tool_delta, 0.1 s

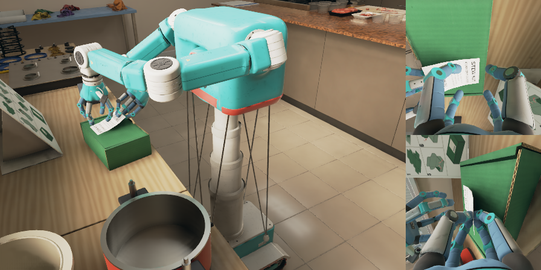R -316 496 1025, -69 53 -50, 72 60 -36, 1, tips 0 -8 121, 6 0 123, 0 6 123, -7 0 122. L -376 470 967, -12 99 6, -16 4 -99, 60, tips 0 37 123, 36 0 124, 0 -37 123, -37 0 123. Base. Camera 607, -2 50 87, 100 4 0

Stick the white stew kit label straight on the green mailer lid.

R500500500500500500499t500505497i484500490m500487492r512500493 L500500500500500500499t500499500i500500500m500500500r500500500
